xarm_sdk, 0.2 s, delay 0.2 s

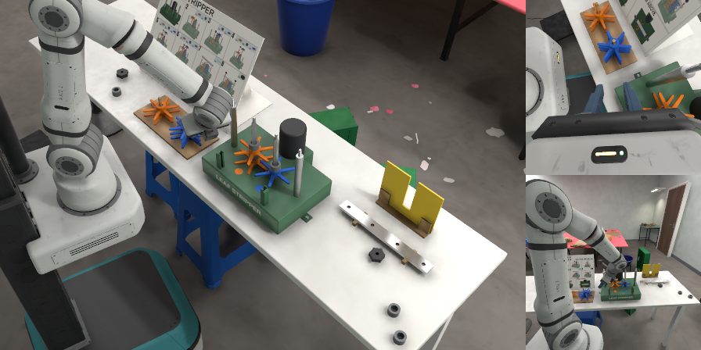R 362 -55 169, 5 54 -84, 100 -9 0, 35. Base. Camera -46 -1087 1252, 33 57 -75, 87 -49 1
arm.set_servo_cartesian([362.3, -54.9, 168.6, -180.0, -32.7, 84.6])
arm.set_gripper_position(268)
base.move(0.0, 0.0, 0.0)

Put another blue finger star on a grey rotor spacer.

arm.set_servo_cartesian([353.2, -10.2, 153.6, -180.0, -33.1, 121.6])
arm.set_gripper_position(368)
base.move(0.2, 0.0, 0.0)
